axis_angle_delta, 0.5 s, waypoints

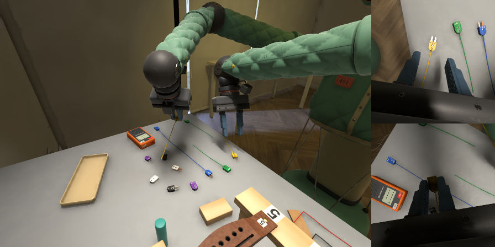R 850 -190 128, -33 -38 -87, -76 65 0, 16. L 697 -80 78, 14 43 -89, 95 -31 0, 42. Camera 1074 317 417, -39 -77 -50, -89 46 -2

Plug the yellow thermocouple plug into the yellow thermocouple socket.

right position: -1.3 3.5 3.0; rotation: 0.00 0.01 -1.00 36.0; gripper: 0.0
left position: 0.2 0.7 -1.9; rotation: -0.02 -0.59 0.81 0.4; gripper: 3.9
